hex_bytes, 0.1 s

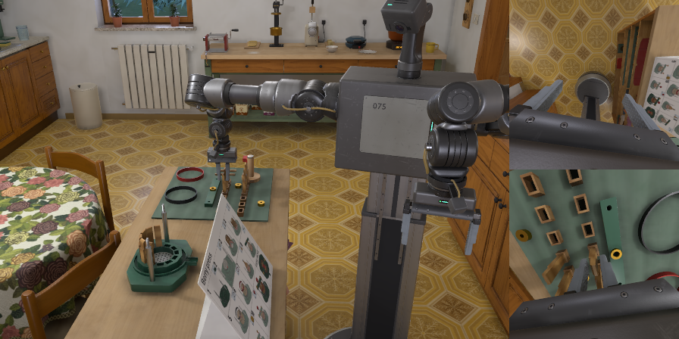R -138 840 1735, 0 100 -1, -100 0 8, 22. L 358 553 823, 0 100 0, -94 0 33, 110. Base. Camera 932, -1 42 91, 100 2 0

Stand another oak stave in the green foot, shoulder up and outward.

8008008007F77F8801CCB800800800800800800000800800800
